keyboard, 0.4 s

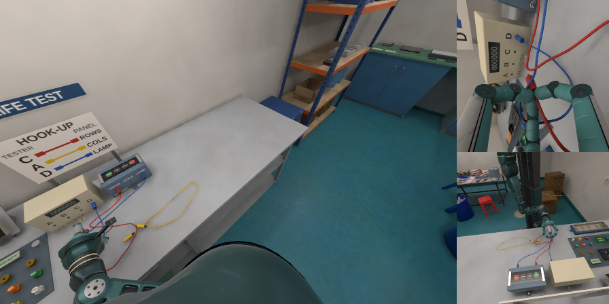R -493 586 137, -67 61 43, 25 73 -64, 2, tips 0 -7 134, 11 6 138, -7 4 135. Base. Camera 682, 0 74 68, 100 0 0

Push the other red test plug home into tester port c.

> d6 f1 s10 k1 q1 j1 x2
